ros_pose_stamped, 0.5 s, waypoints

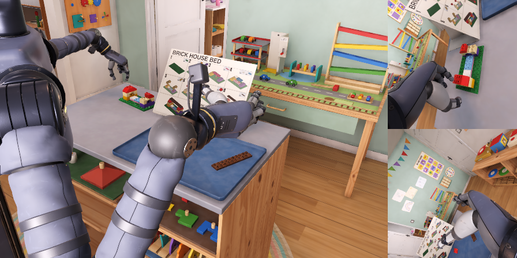R 443 -242 1174, 40 92 3, 90 -39 -19, 96, tips 15 -12 123, 21 106 124, 4 106 125, -13 107 122, -28 104 102. L 407 732 891, 4 10 -99, -90 43 0, 28, tips 15 -17 124, 15 -77 126, 7 -44 74, -10 -40 66, -21 -39 60. Base. Camera 123 -782 1421, 36 80 -47, 92 -40 2
right_pose: {position: {x: 0.4432, y: -0.2419, z: 1.1742}, orientation: {x: -0.617, y: -0.325, z: -0.559, w: 0.448}}
right_gripper: {position: 0.0960}
right_thumb: {thumb_x: 0.0150, thumb_y: -0.0120, thumb_z: 0.1231}
right_index: {index_x: 0.0211, index_y: 0.1056, index_z: 0.1242}
right_middle: {middle_x: 0.0040, middle_y: 0.1063, middle_z: 0.1253}
right_ring: {ring_x: -0.0125, ring_y: 0.1067, ring_z: 0.1216}
right_little: {little_x: -0.0281, little_y: 0.1044, little_z: 0.1022}
left_pose: {position: {x: 0.4075, y: 0.7318, z: 0.8913}, orientation: {x: -0.531, y: 0.845, z: 0.029, w: 0.043}}
left_gripper: {position: 0.0283}
left_thumb: {thumb_x: 0.0145, thumb_y: -0.0171, thumb_z: 0.1238}
left_index: {index_x: 0.0151, index_y: -0.0768, index_z: 0.1259}
left_middle: {middle_x: 0.0067, middle_y: -0.0439, middle_z: 0.0736}
left_ring: {ring_x: -0.0098, ring_y: -0.0401, ring_z: 0.0660}
left_little: {little_x: -0.0210, little_y: -0.0386, little_z: 0.0599}
base: {forward: 0.0000, left: 0.0000, turn_left: 0.000}

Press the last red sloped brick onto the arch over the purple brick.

right_pose: {position: {x: 0.4420, y: -0.2426, z: 1.1738}, orientation: {x: -0.617, y: -0.325, z: -0.559, w: 0.448}}
left_pose: {position: {x: 0.4203, y: 0.6989, z: 0.9113}, orientation: {x: -0.532, y: 0.845, z: 0.029, w: 0.043}}
left_gripper: {position: 0.0296}
left_thumb: {thumb_x: 0.0151, thumb_y: -0.0167, thumb_z: 0.1239}
left_index: {index_x: 0.0150, index_y: -0.0778, index_z: 0.1249}
left_middle: {middle_x: 0.0067, middle_y: -0.0440, middle_z: 0.0737}
left_ring: {ring_x: -0.0099, ring_y: -0.0410, ring_z: 0.0653}
left_little: {little_x: -0.0207, little_y: -0.0386, little_z: 0.0598}
base: {forward: 0.0000, left: 0.0001, turn_left: 0.001}
